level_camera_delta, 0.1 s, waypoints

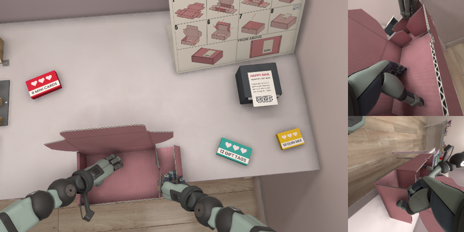R 13 927 57, 9 81 59, -98 17 -9, 0, tips 12 25 104, 17 35 103, 3 36 104, -10 38 102. L -194 972 76, 0 100 2, -73 1 -68, 78, tips 12 5 105, 18 -85 105, 3 -87 105, -11 -85 103. Base. Camera 1785, 1 97 26, 100 -1 0

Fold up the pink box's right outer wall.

R494483500500500501500t503518494i499490494m502494496r501498499 L497510496498500501499t501499500m500501501r500500500 B500501500
